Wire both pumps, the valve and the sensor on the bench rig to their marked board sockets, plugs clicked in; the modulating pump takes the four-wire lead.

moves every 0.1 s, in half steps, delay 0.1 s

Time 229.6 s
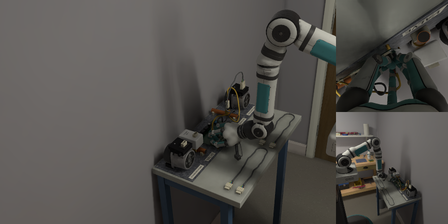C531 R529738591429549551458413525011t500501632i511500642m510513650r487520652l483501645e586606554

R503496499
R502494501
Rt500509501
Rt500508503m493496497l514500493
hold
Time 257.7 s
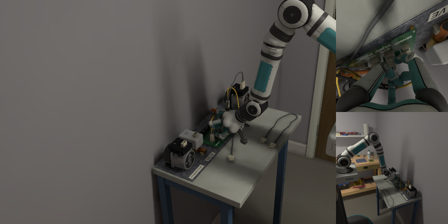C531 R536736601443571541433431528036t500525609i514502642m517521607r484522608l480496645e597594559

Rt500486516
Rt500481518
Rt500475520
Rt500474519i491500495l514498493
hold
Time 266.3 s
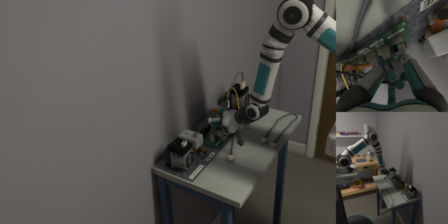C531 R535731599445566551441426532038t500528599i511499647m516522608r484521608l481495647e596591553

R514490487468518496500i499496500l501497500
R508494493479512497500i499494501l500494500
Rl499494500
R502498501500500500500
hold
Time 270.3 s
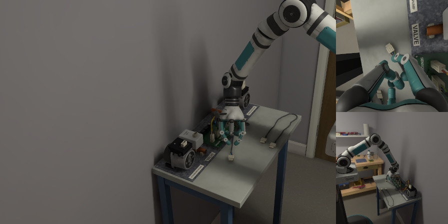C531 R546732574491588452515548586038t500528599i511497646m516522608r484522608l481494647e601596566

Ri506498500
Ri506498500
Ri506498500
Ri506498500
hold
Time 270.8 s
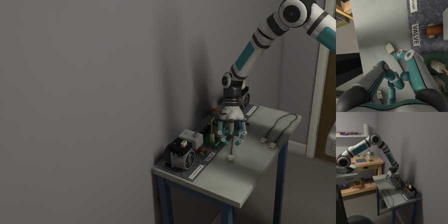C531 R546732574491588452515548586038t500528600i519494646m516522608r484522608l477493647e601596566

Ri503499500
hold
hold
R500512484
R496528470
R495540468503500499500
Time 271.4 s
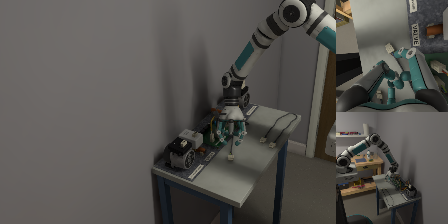C531 R546733573491588452515548586038t500528599i523493646m516522608r484522608l477493647e600596566

R499544474
R500536484
R501524494
R501512498
R503504499
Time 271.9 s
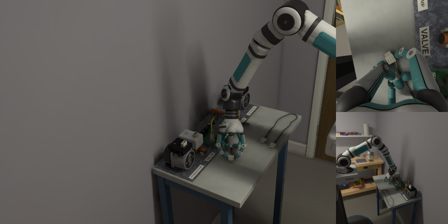C531 R545743567492588453516547587038t500528600i523493646m516522608r484522608l477493647e595602565

hold
hold
Ri494502500l506502500
Ri487504493l513504493
Ri487504493l513504493
Ri487504493l513504493
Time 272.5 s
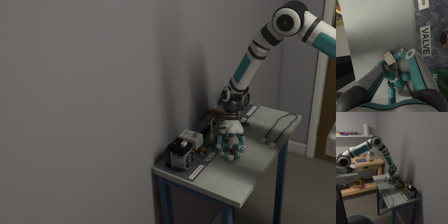C531 R545744567492588454516547587038t500528599i519494646m516522608r484522608l481494646e595602565

Ri487503492l513502492
Ri487501492l514501492
hold
Rl513500493
hold
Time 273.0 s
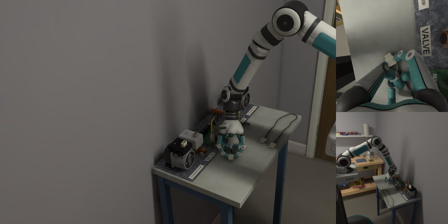C531 R545744567492588454516547587038t500528600i517497643m516522608r484522608l483497644e595602565

hold
R501480498506496506500
R499462497513492510500
R494454494519488515500
R489456491524484518500
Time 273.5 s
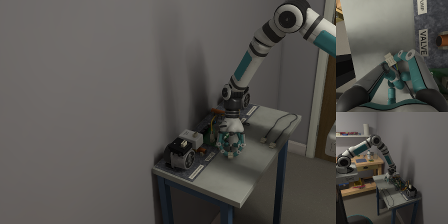C531 R544740567490590457511544589038t500528599i517497643m516522608r484522608l483496644e597598563

R481458489528482520500
R476462486530482519500
R474464485529482518500
R472466484529484518500
R471466486529484518500
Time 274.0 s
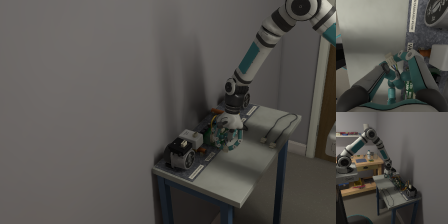C531 R538730564478595479490519598038t500528600i517497643m516522608r484522608l483495644e601584552

R469468485531484518500
R469468485531484518500
R469468482529484518500
R469468482529484518500
R468466484531482518500
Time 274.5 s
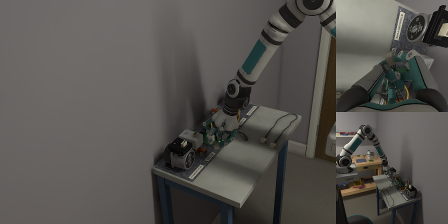C531 R529721561464593502475488596038t500528599i517498642m516522608r484522608l483494644e604577541

R468466484531482515500
R468468484531482515500
R468468484531482515500
R466466483531480515500
R466466483532480513500
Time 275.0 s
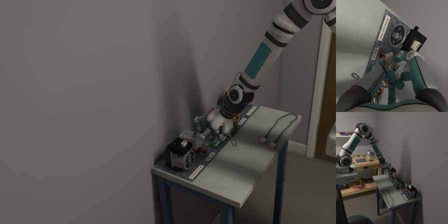C531 R518713557449584520463458583038t500528600i517498642m516522608r484522608l483493644e605575533

R467468486531480510500
R466472488532480509500
R462476490532480509500
R457484494531482506500
R456494501530484503500
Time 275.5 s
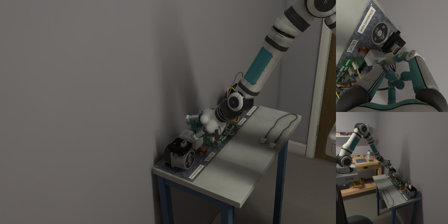C531 R508705553436570532454432558038t500528599i517499642m516522608r484522608l483492644e603575527

R464506507520490502500
R473512512
R485508510
hold
hold
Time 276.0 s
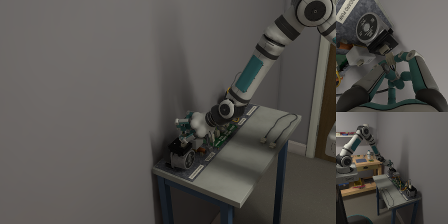C531 R498706555433564537452424544038t500528600i517499642m516522608r484522608l483492644e597581527

hold
hold
hold
R502500501511494492500
R500500500525488484500
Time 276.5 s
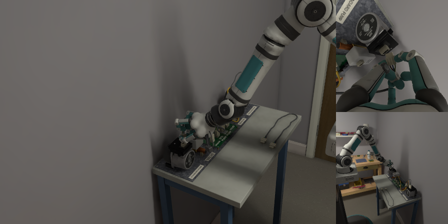C531 R498706555433564537452424544038t500528599i517499642m516522608r484522608l483492644e597581527

R500498500528486483500
R500498500525488484500
R503498499515492490500
R503496499506496497500
hold
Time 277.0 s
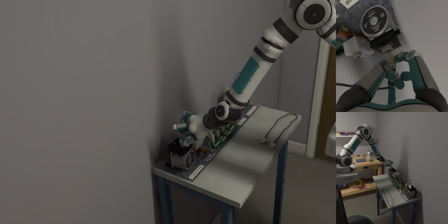C531 R497706555437565543438425523038t500528600i517499642m516522608r484522608l483492644e596582525

hold
R502498501
hold
hold
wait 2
R504502500
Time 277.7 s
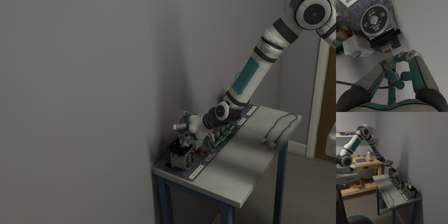C531 R497706555437564543438425522038t500528599i517499642m516522608r484522608l483492644e596582525

R504506500502502501500
R503508499
R502506501
R503502504
R501500507
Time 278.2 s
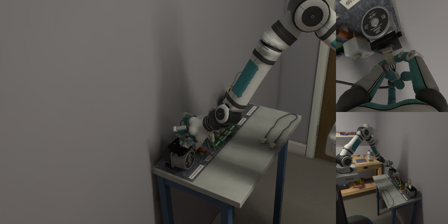C531 R497708555437564544438424522038t500528599i517499642m516522608r484522608l483492644e594584524

R500500509
R501500507
R503500504503500502500
R503502499509500505500
R505504496514500508500
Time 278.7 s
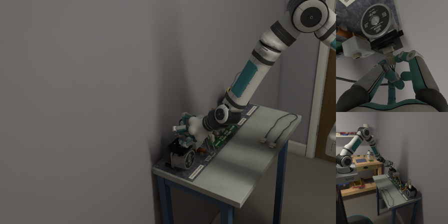C531 R497708556437563546439423521038t500528599i517500642m516522608r484522608l484491644e594584525

R507506492519500511500
R508508491524500511500
R508508491522498510500
R506504494514498508500
hold
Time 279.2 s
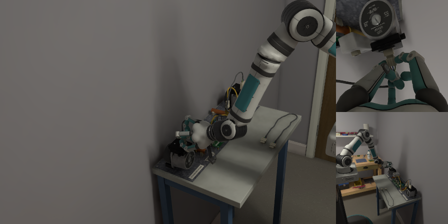C531 R498710554431548555446416506038t500528599i516501641m516522608r484522608l483494644e590589521

hold
R504508500
R504516500500502500500
R504518500
R504516500
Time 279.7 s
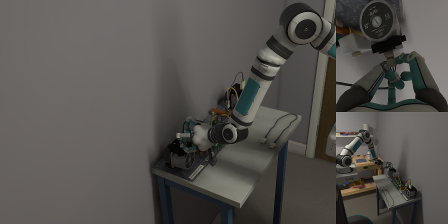C531 R498711554431546556447415505038t500528599i515504640m516522608r484522608l482496644e588591520

hold
hold
R502502501
R501496503
R501494503
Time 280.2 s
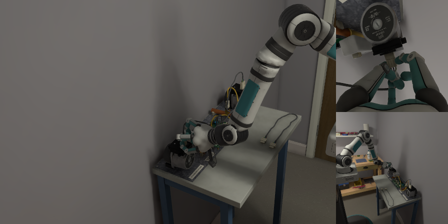C531 R498712554431546556447415505038t500528599i515503641m516522608r484522608l482497644e588592520

R502494501
hold
hold
Ri506498500l496498499
Ri505496500l494498499
Ri505495500l494498499
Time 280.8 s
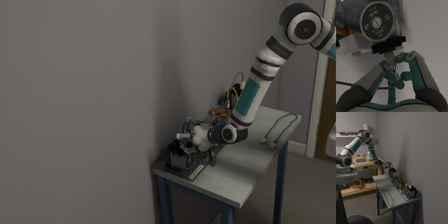C531 R498711554431547556447415506038t500528600i516501641m516522608r484522608l482494644e588591520

Ri505495499l493498500
Ri507495502l496499502
Ri504497504l500500502
Ri498499502l503501502
Ri496500502l503501502
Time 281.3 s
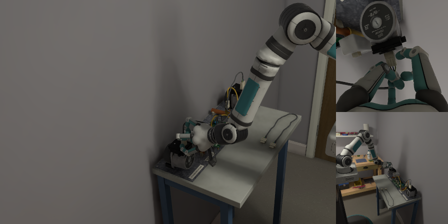C531 R498711554431547556447415506038t500528599i525494643m516522608r484522608l475492644e588591520

Ri498499502l501500502
Rl500500501
Ri501499502
hold
R507496499
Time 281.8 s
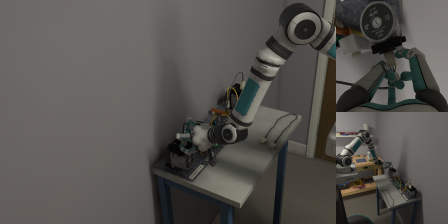C531 R498711554431547556447415506038t500528600i523492646m516522608r484522608l477492646e588591520

R523490488
R542484478497500501500
R556484481486502497500
R564488492473506494500
R564496508467510493500
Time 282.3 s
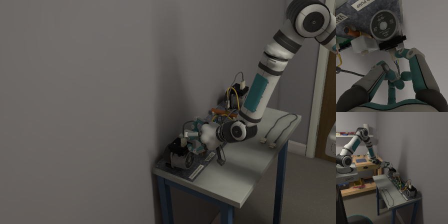C531 R507709550433552553446417512038t500528599i523492647m516522608r484522608l477492646e593586519

R559502517465512492500
R556506522465514492500
R554508526467516493500
R553508528469518494500
R553508528469520494500
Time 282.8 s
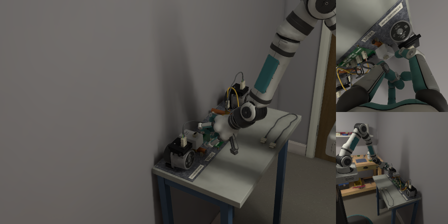C531 R523711555443571541445429544038t500528600i523492647m516522608r484522608l477492646e603575525

R552506527469522494500
R552508527469522494500
R551508528469522494500
R551508528470522492500
R550508526472524493500
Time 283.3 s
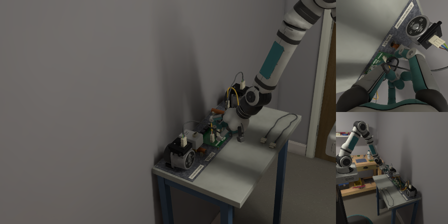C531 R537714562454584529454450573038t500528599i523492647m516522608r484522608l477492646e611571532

R548508525473524494500
R548508525473524494500
R548508525472524493500
R548510525472526493500
R548510525473526494500
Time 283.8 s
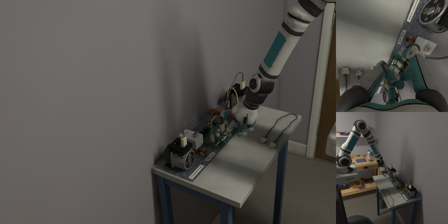C531 R549716568465592515470474592038t500528600i523492647m516522608r484522608l477492646e616569539

R548510525473526494500
R548510525473526494500
R546510524474526493500
R545508523474526493500
R545508523474526493500
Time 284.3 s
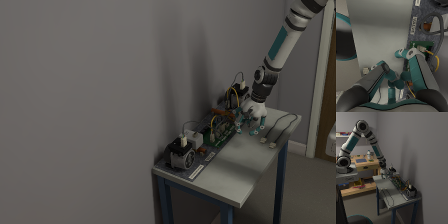C531 R562719574472596499494500600038t500528599i523492647m516522608r484522608l477492646e620569547

R544508524476526493500
R544508524475526495500
R543508522473528494500
R543508522474528493500
R543508522476526493500
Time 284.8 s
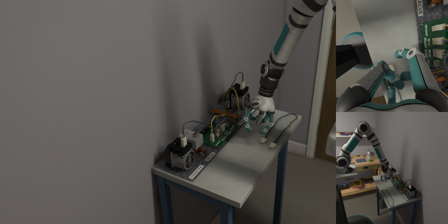C531 R573721580475595482520524595038t500528600i523492647m516522608r484522608l477492646e623572557

R543508522475526495500
R541508521473526494500
R541510521473526494500
R541512521475524495500
R543518522481518496500
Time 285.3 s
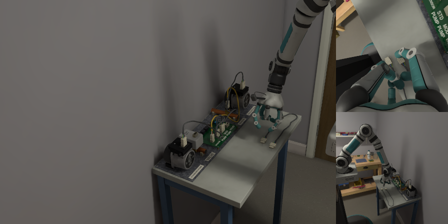C531 R584724586473590465544543579038t500528599i523492647m516522608r484522608l477492646e627576568

R544526520488510498500
R533530514
R517530507500502500500
R506518501
R503506499
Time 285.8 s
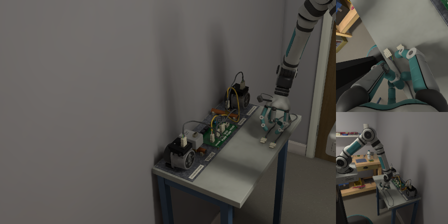C531 R592731590471587460550549571038t500528600i523492647m516522608r484522608l477492646e629583578

hold
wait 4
R501500498
hold
hold
R501498498
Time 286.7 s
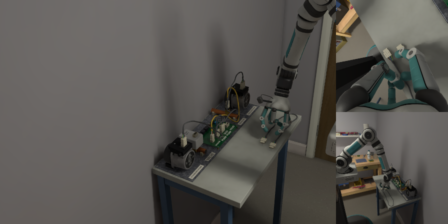C531 R592732589472587461550548572038t500528599i523492647m516522608r484522608l477492646e629584578

hold
R502500497
R507514483500510500500
R509528471500518500500
R510538469500520500500
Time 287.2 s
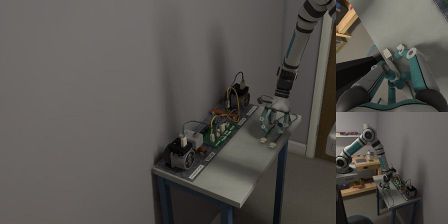C531 R592733588471587461552548570038t500528599i523492647m516522608r484522608l477492646e629584579

R507542474500518500500
R504538484500512500500
R502526492
R502512497
R501504498
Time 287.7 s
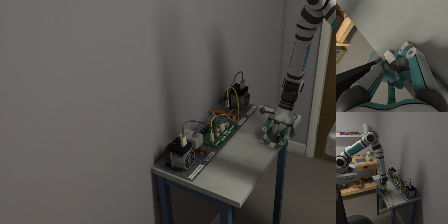C531 R593743583466587465561549563038t500528599i523492647m516522608r484522608l477492646e626590583

hold
hold
hold
Ri494502500l506502500
Ri487504493l513504493
Ri487504493l513504493
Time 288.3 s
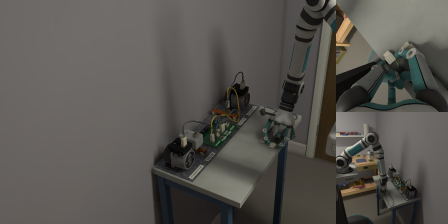C531 R593744583466587465561548563038t500528599i521493647m516522608r484522608l479493647e626590583

Ri487504493l513504493
Ri487503492l513503492
Ri486501492
hold
Ri487499493l513501493
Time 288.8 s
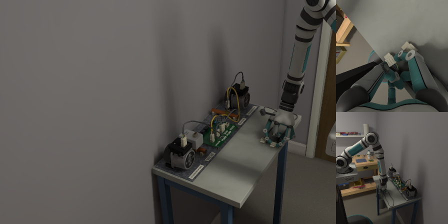C531 R593744583466587465561548563038t500528600i517497643m516522608r484522608l483496644e626590583

hold
hold
R500482500506494497500
R497468501513488493500
R492466502521482491500
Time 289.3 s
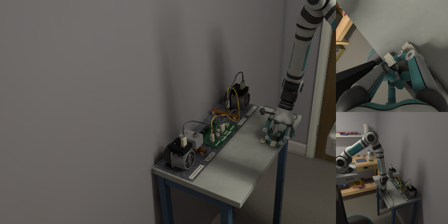C531 R593742583468589467560545566038t500528599i517497643m516522608r484522608l483496644e626589582

R490470506525478491500
R485474510529476493500
R481478513529476493500
R481482514529474493500
R481484514528474495500
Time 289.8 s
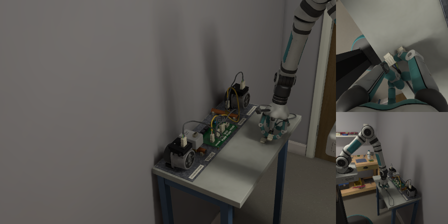C531 R589735586480597485546522586038t500528600i517497643m516522608r484522608l483496644e623579569

R480486516529474498500
R479490518528474500500
R479490518528474500500
R479492518528474500500
R479492518527474501500
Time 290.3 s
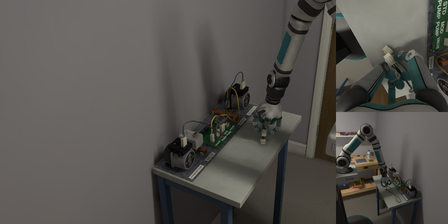C531 R583732592483598507523497597038t500528599i517497643m516522608r484522608l483495644e620576561

R478492520527474501500
R479492521529472502500
R478492520528472504500
R478492520525472505500
R477492521525472505500
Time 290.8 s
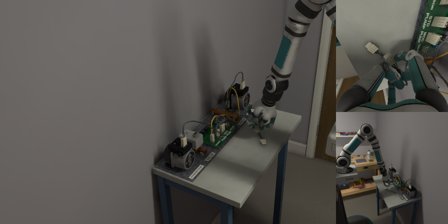C531 R576730598477594527498472596038t500528600i517497643m516522608r484522608l483495644e617576558

R477490521525472505500
R476490523525472505500
R477492524525470505500
R478492522525470505500
R478492522524470507500
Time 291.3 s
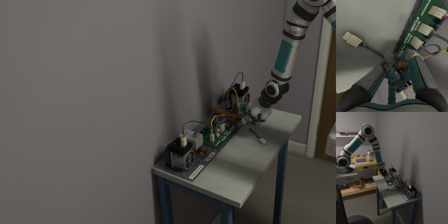C531 R569728604464585539474451583038t500528599i517497643m516522608r484522608l483495644e615578559

R476492523523470504500
R476496523524470502500
R476498523524470502500
R478500522524472502500
R478502522524472502500
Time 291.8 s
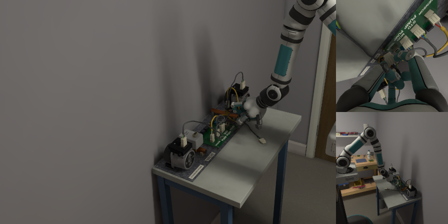C531 R561727611450574544455434559038t500528600i517497643m516522608r484522608l483494644e613582564

R477504521524470502500
R477508521522472501500
R478514520516484500500
R481516517
R488508509
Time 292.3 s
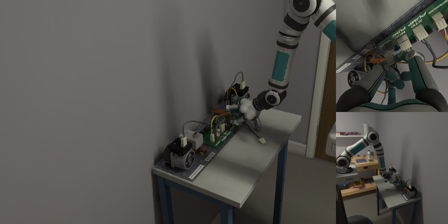C531 R554730616440566546445425536038t500528599i517497643m516522608r484522608l483494644e610589570

R495502504
hold
hold
hold
R501500503494498506500
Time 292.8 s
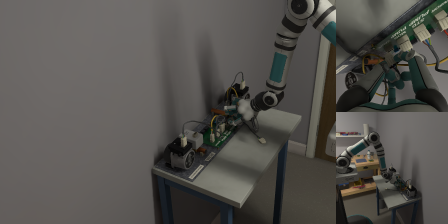C531 R553731617440566546445425536038t500528600i517497643m516522608r484522608l483494644e609591571

R499504506488496509500
R494504510488496509500
R490504510489496508500
R487502507489494508500
R489500508492494507500
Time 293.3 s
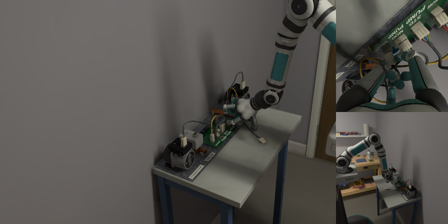C531 R550732619434565537449425541038t500528599i517497643m516522608r484522608l483494644e610593574

R493500508495498504500
R494498506496500503500
hold
hold
hold
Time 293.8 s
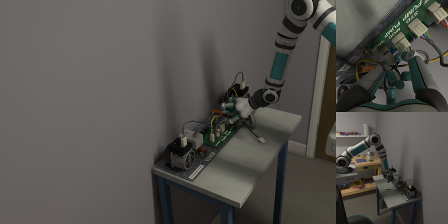C531 R548732620432565534450425544038t500528600i517497643m516522608r484522608l483494644e611594576

hold
R500500500503500499500
R501504498505500498500
R501504498
R502504501
R500500504
